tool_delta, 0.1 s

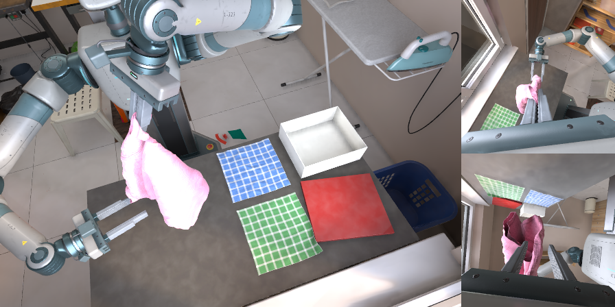R -328 758 300, 79 15 60, -60 -5 80, 54. L -229 457 349, -38 91 -18, -74 -18 64, 3. Base. Camera 1048, -6 85 53, 100 7 0

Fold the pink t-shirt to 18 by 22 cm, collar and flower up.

R498504525499500500500 L500500500500500500497 B500500500
